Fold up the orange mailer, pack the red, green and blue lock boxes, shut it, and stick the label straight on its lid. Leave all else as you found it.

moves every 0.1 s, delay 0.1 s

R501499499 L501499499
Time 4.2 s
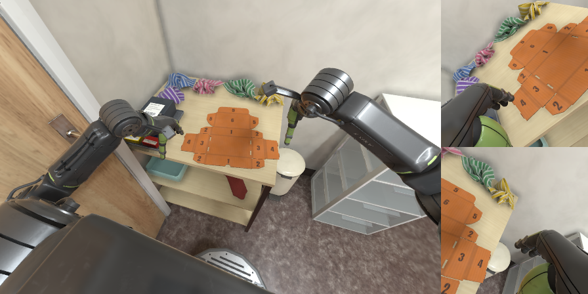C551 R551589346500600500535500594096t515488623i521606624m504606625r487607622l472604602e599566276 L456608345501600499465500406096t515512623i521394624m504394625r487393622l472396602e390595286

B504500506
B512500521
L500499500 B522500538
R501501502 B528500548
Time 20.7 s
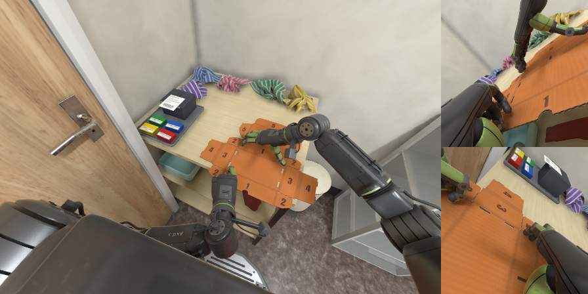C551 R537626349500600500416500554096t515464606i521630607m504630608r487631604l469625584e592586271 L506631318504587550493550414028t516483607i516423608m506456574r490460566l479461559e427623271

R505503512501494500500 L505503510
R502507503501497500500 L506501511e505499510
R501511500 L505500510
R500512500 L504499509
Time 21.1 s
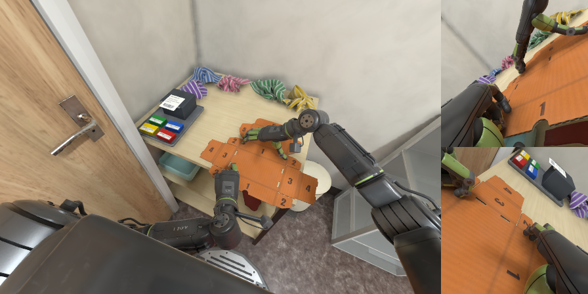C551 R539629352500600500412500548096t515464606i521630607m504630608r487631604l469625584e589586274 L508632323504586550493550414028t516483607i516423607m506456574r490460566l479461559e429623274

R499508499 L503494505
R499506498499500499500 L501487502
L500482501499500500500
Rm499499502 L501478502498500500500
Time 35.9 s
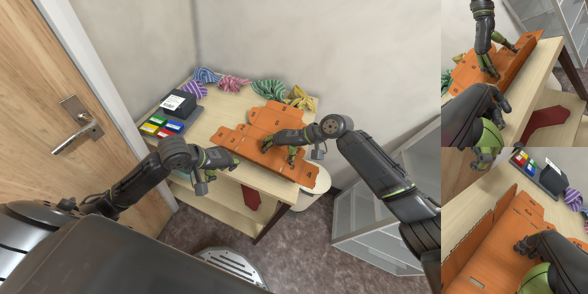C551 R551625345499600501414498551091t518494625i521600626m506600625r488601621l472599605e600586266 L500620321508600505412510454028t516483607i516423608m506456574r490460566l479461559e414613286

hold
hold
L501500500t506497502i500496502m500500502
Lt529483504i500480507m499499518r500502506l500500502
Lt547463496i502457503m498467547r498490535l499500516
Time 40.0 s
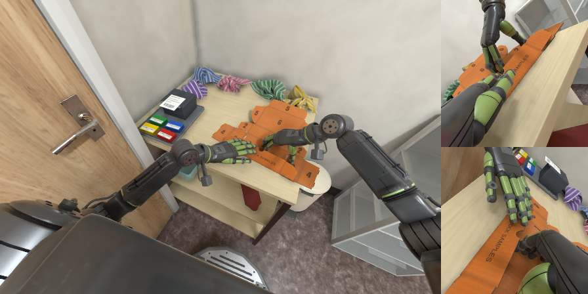C551 R551625346499600501414499551090t516495625i521598626m502602624r488601621l472599605e600586266 L510633339527595514413531461030t556396574i527357597m504345598r482353595l460377585e415615284

R501488500499500499500t500504500m502497501 L501510502m495502501r500508509
R503475500t500505501i500497501r500496500l500499501e506487503 L500509501r500508509
R511471498501503501500t500516501i500489501m500495500r500493500l500496502e512487496 Lm497503504
R522479494503507503500t501530500i500482501m500492501e518494484 L499507498m499503505r501509510
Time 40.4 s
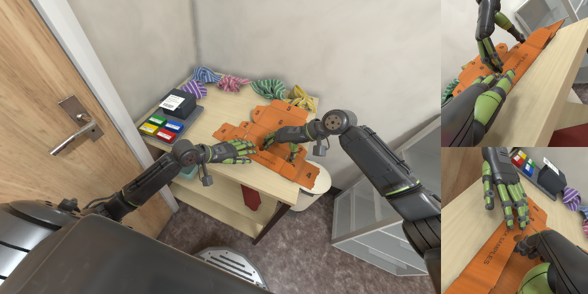C551 R552618345500600501415500552082t515501626i521596626m504600625r488599621l472598605e602582265 L510634339526595514413530460030t556396574i527357597m501344596r482353595l460377585e415615283

R524489493504507504500t502538496i500480499m500490500 L500508498r501510510
R513496496t500483497i501508498m500499499r500497500 L500508499m500504506r500510511
R503499499500501501500t499482498i501505498m500496499r500490500l500491502 L499509499m501504506
Rt499483499i500503499m500495500r500495500 Lm501505507r500510511
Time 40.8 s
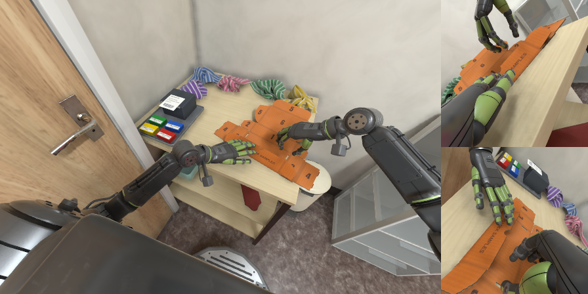C551 R559614343496600505419494558056t516517626i521585626m504592625r488593621l472595607e606582260 L510635340527595514413530460030t556396574i527357597m500344597r482354596l460377585e415615283

Rt500496499i500496500m500495500r500495500l500495501 L499510499m502505507
Rt500501500m500495500r500497500l500499500 Lm503505507
Rt500512499i500494500m500497500 L499510499m503506508
Rt500501500i500500499r500498500 L499510499m503506508
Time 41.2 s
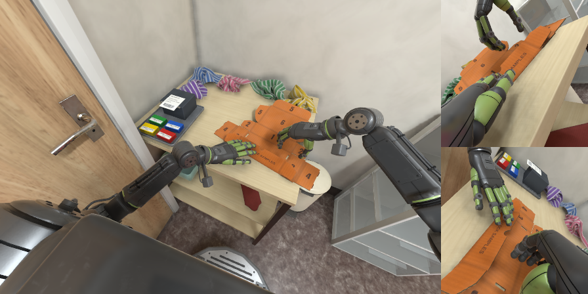C551 R559614343496600504419494558060t515510625i521583626m504585625r488586621l472587609e607582260 L510635339528595515414531460031t556396574i527357597m502343597r483353596l460377585e415616283

Ri500501500m500499500 Lm503507509r500511511
Ri500503500 L499511499m503509511
R512501497501503501500 Lr499512512
R532502491504509504500 Lm503511512r499513512
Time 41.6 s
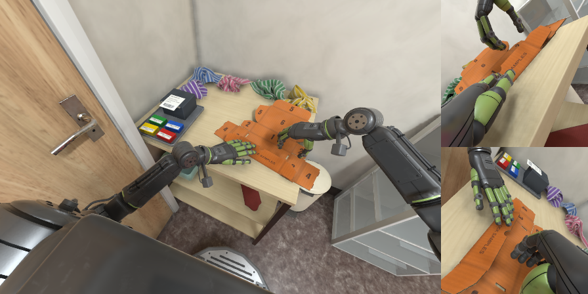C551 R559614343496600504419494559058t515510625i521583625m504584625r488584621l473587609e608582259 L510635340528595515414532460031t556396574i527357597m504343598r483354596l460377585e415616282

R548504486506513506500
R553506484506513506500 L499511498m502512512
R553508485505513506500 L499512498m503511512r498512511
R551509489506514506500 Lm503511512r498512511
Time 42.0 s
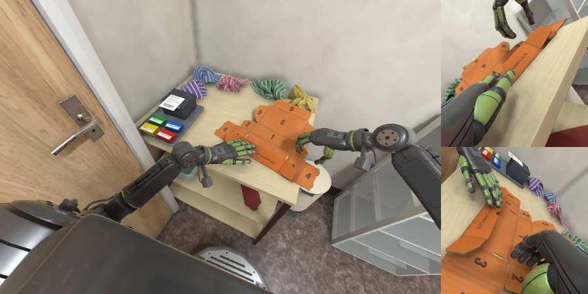C551 R579616337489598514432482571059t515510625i521583625m504584625r488584621l473587609e615584240 L510635340529595515414532460030t556396574i527357597m504345600r483356598l460377585e415616282

R546512496506514506500 Lm503512512
R537517504506514505500 Lm503511512
R526520511504510504500 Lm503512512r498512511
R515522514502505502500
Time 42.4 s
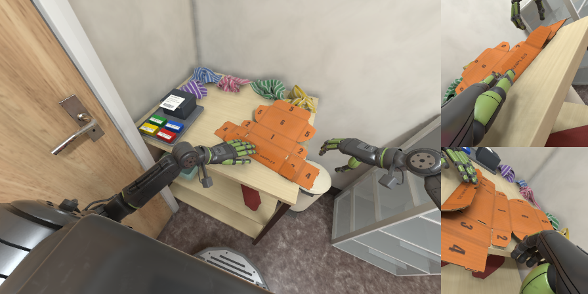C551 R598622337485595526450470582059t515510625i521583625m504584625r488584621l473587609e616587232 L510635340529595515414533460030t556396574i527357597m504345600r483356598l460377585e415616283

R506516512
R501508506 Lm503513512
Lm503513513
Lr498510510
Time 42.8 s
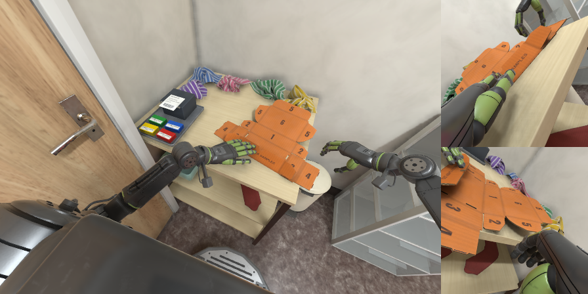C551 R600628340484595527453469582059t515510625i521583625m504584625r488584621l473587609e614589235 L510635340529594515414533460029t556396574i527357597m504346601r482356598l460377585e415616282

Lr499511511
Lm503513513
R500500501 L498512498r499510510
R501500503 Lm503513513
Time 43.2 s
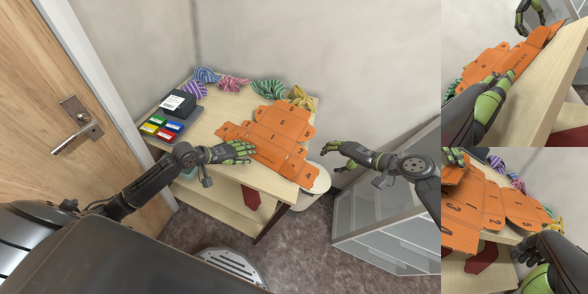C551 R600628340484595527453469582059t515510625i521583625m504584625r488584621l473587609e614589235 L510635340529595515414533460029t556396574i527357597m504346601r482356599l460377585e415616282

hold
Lr499509509
Lm503514513
hold
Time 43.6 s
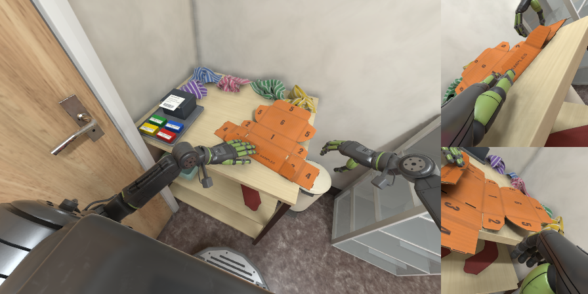C551 R600628341484595527453469582059t515510625i521583625m504584625r488584621l473587609e614589235 L510635340529595515414533460029t556396574i527357597m505346601r482356599l460377585e415616282

Ri500501500 Lr499509508
Rt516507501i501510499m500504501r500501500
Rt543530493i502528494m500519501r499510500l499503499
Rt553554477i504548481m500543495r498532496l495511496 Lr499508508
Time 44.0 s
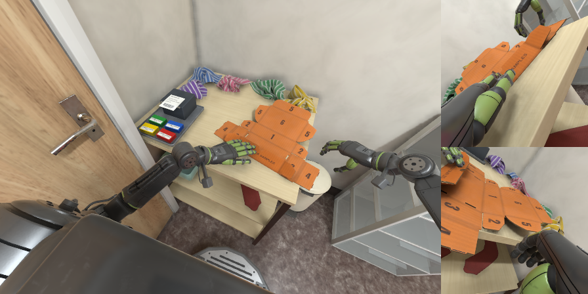C551 R600628341484595527453469582060t525514626i522590625m504587626r488585622l472587609e614589235 L510635340529595515414533460029t556396574i527357597m505347602r482356599l460377585e415616282

Rt535569460i504545476m500556482r496549484l491526487 Lm502514513
Rt499566455i503525483m500541481r496541482l490527483 Lr499507507
Rt484542471i501509492l493522482
Rt484520486i501506494m500510491r499510491
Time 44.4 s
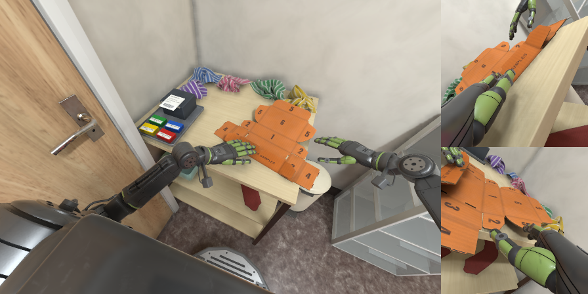C551 R600628341484595527453469582034t568593581i526638602m504645610r483636606l463614594e614589235 L510635340529595515414532460029t556396574i527357597m505346602r482356598l460377585e415616282

Rt493506497r499507493l499506494 Lr499507507
R500501500t496502500m500505495
R499508500500503500500t498500502r500502497
R497515500500507500500t499500500l499501499e500503494 Lm501514513r499506506
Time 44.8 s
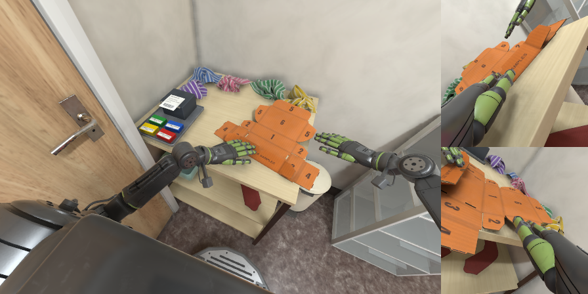C551 R601629341485595527453469583030t556604574i527644597m504653602r482645598l460623585e614590235 L510635340529595515414532460029t556396574i527357597m505346602r482356598l460377585e415616282

R494519502501509500500l499501498
R491518505501510501500
R483510512501506501500
R478503519500501500500l500501499
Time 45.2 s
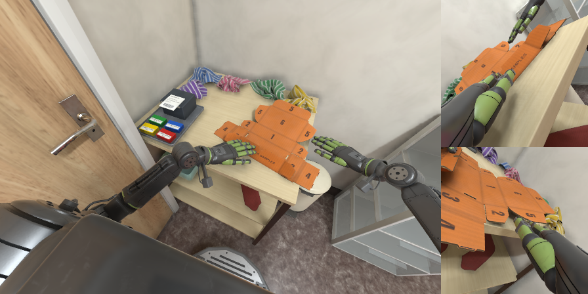C551 R597636342487595530465468588030t556604574i527644597m504654602r483645597l460622586e612593234 L510635340529595515414532460029t556396574i527357597m504346601r482356598l460377585e415616282

R477499523
R478499523500499500500 Lm502515514r500506506
R482498519i500497503l500501498
R487495513500498500500i501501498
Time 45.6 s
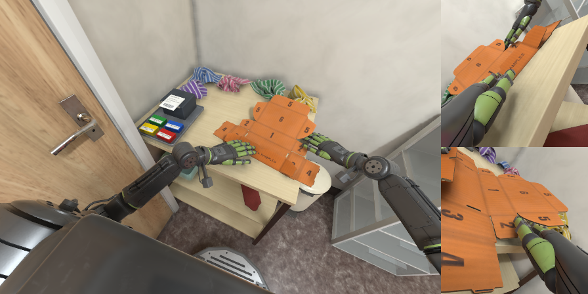C551 R588636352487595530464468588029t556604574i526643598m504654602r483645597l460623585e607594243 L510636340528595515414532460028t556396574i527357597m506348603r482356598l460377585e415616282

R491483504498497503500i501499500 Lm500513512r500505505
R494470497496496506500i502502497l500501499 Lm499512511r501505505
R493466490495494509500i501504495 Lm499510509
R490469486494492511500i501506493l500502498 Lm498509509r501505505
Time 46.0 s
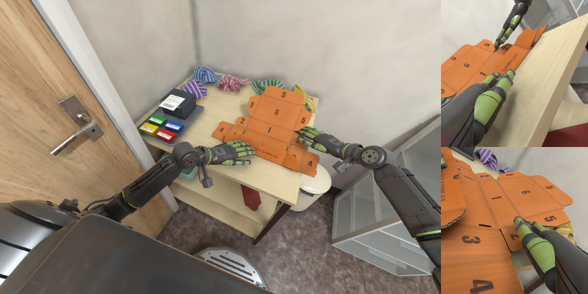C551 R584628352480595524462470587028t556604574i526640601m504654602r483645597l460622586e609591246 L510636339528595515414531460027t556396574i527357597m506350606r482356598l460377585e415616282

R488478484494492511500i503505494l499502498 Lm498508508
R488486485495492509500 Lm497508507
R487492485495493508500i505501498
R487493485495493507500i505499502l500499501 Lm498504503r499502503
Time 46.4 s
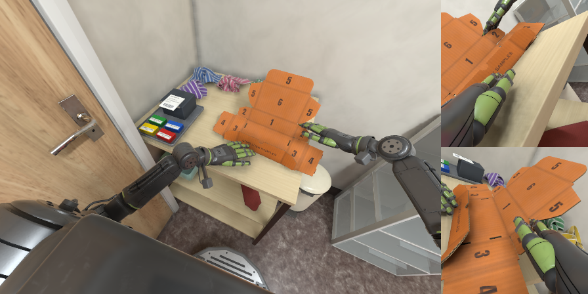C551 R579619345464592514457470585031t556604574i526646593m504654602r483645597l460624584e610589245 L509637339526596513413529460025t556396574i527357597m505354610r483360602l460377585e415616282

R489493486495493507500i503498502 Lm498503503r500497497
R490495486495493507500i501498503 Lm498503503r500498498
R490497485495493506500i499498502e501498499 Lm497502502r500495495
R490498484495493506500e502498499 Lm498502502
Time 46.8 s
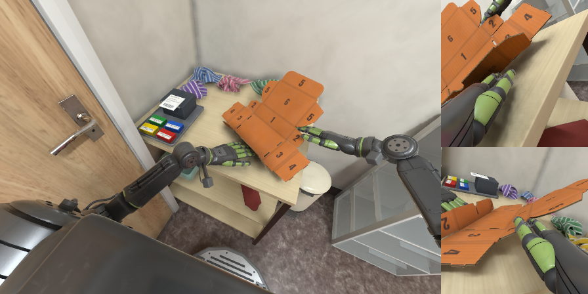C551 R574617339453588503452471583030t556604574i529644595m504654602r483645597l460623585e611589244 L509638339525596512413528460026t556396574i527357597m505352608r482358601l460377585e415615283

R487500480492492505500i499499501 Lm498502501
R484504476490491504500t499500500 Lm498502501r500500499
R485506478493491499500 Lm498500500r500499498
R488509482497492494500 Lm499500499r500500499
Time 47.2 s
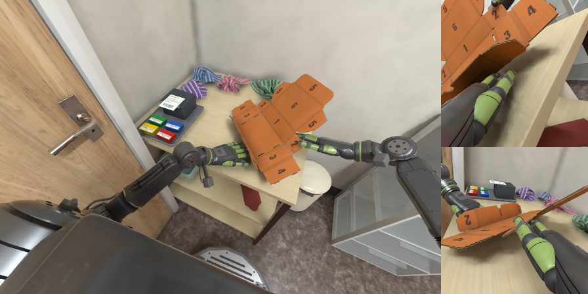C551 R568617329448584487443478579030t556604574i526643597m504654602r483645597l460623585e611589243 L509638339525596512413527460027t556396574i527357597m504350605r482356598l460377585e415616283

R491510487502494491500t498501501i501501500 Lm499499499
R492511490505496490500 Lm500499499
R494506494504499493500t499500500
Ri501501499
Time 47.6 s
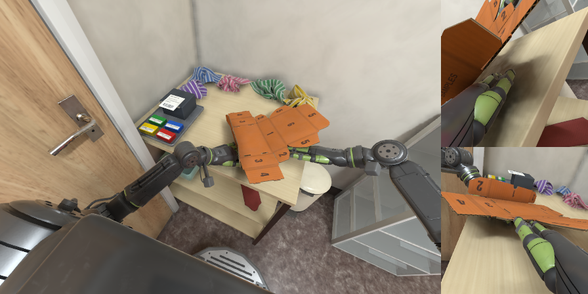C551 R564622324461591486435483574029t555604575i527644597m504654602r483645597l460623585e612589241 L509638339524596511413526459029t556396574i527357597m503347603r482355597l460377585e416616283

Rt501500500i501500500 Lm501500500
Ri500500499
Ri500501499
Ri499500500 Lm501500500
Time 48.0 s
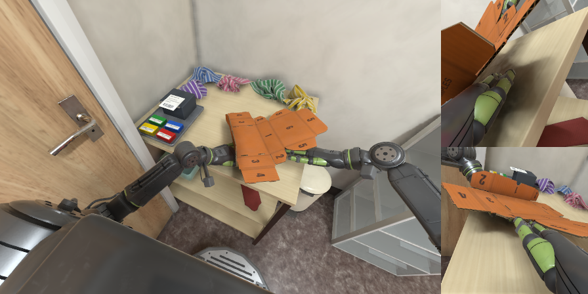C551 R564623324461591486435484574030t556604574i527643597m504654602r483645597l460623585e612589240 L509638339524597511412526459029t556396574i527357597m504347602r482355597l460377585e416616283

hold
Ri500499500
Ri500500499
Ri500500499
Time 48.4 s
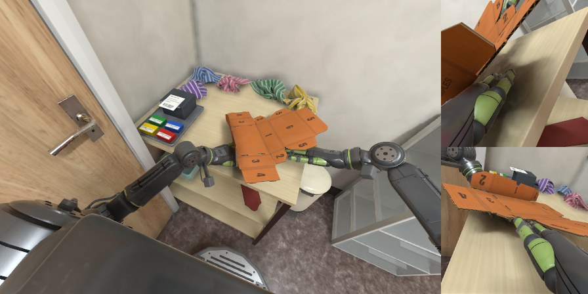C551 R564622324461591486435484574029t556604574i527643597m504654602r483645597l460623585e612589240 L509638339523597511412526459029t556396574i527357597m504347602r482355597l460377585e416616283

hold
R501498500499500501500
R506491504497501506500
R511484510497502510500
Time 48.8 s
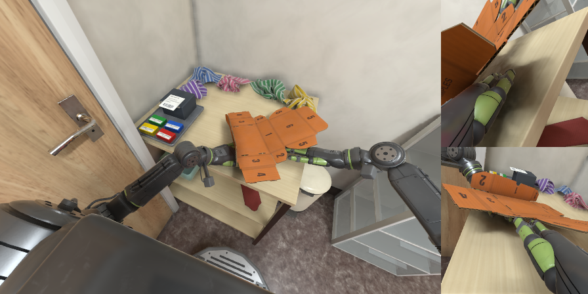C551 R565622324460590485436484575029t556604575i527643597m504654602r483645597l460623585e612589242 L509638339523597511412526459029t556396574i527357597m504347602r482355597l460377585e416616283

R514483515499504509500
R516485518503505506500i500499501
R518490519506507501500i500501500
R520495519509508497500
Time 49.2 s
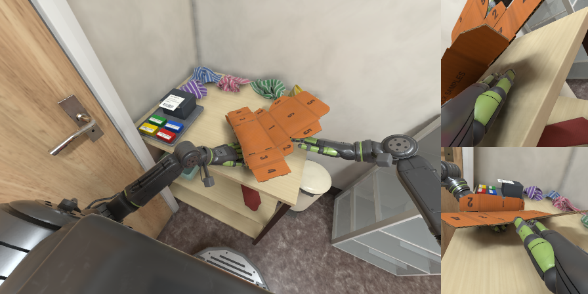C551 R571615331449585489443475578029t556604574i526642597m504654602r483645597l460623585e611588245 L509638339523597511412526459029t556396574i527357597m504347602r482355597l460377585e416616283

R522500518509510493500
R524503515508511491500
R528505505506509493500
R532507494504508496500e509496483
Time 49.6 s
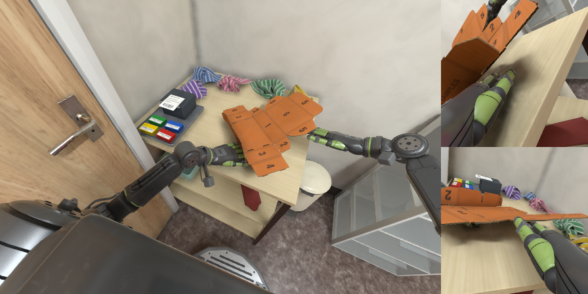C551 R582616339457590507452471583030t556604574i526644597m504654602r483645597l460623585e612588242 L509638339523597511412526459029t556396574i527357597m504347602r482355597l460377585e416616283

R531506482502508497500
R525502475501508498500
R514500481500505499500
hold
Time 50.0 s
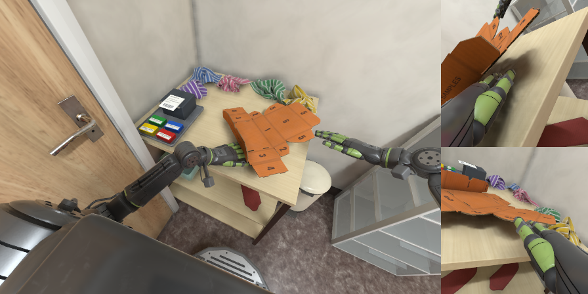C551 R594619332462591514461470587030t556604574i526644597m504654602r483645597l460623585e616586230 L509639339523597511412526459029t556396574i527357597m504347602r482355597l460377585e415616283

hold
hold
hold
hold
